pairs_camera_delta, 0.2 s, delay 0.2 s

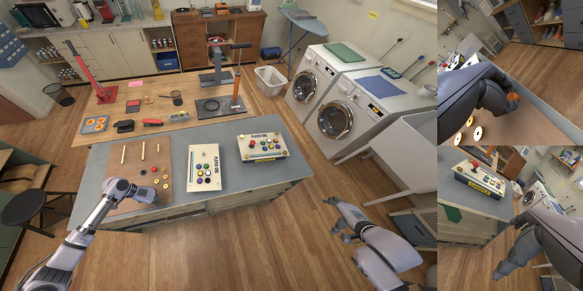R 459 290 600, 0 54 84, 20 -82 53, 96, tips 15 -12 123, 26 105 124, 5 106 125, -16 106 122, -40 102 103. L -353 304 781, -1 54 84, -99 -12 7, 16, tips 15 -31 124, 22 -63 125, 5 -62 125, -11 -40 60, -27 -38 55. Base. Head 11 57. Camera 855, 0 -54 -84

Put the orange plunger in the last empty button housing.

R: position x=+0 y=+0 z=+0 | L: position x=+1 y=-14 z=-22 grip=-15 thumb thumb_x=+2 thumb_y=-17 thumb_z=-6 index index_x=-1 index_y=+10 index_z=-3 middle middle_x=+0 middle_y=+9 middle_z=-4 ring ring_x=+0 ring_y=-1 ring_z=-3 little little_x=+0 little_y=-1 little_z=-3 | base forward=+0 left=+0 turn_left=+0.0 | head pan=-0.1 tilt=+0.0
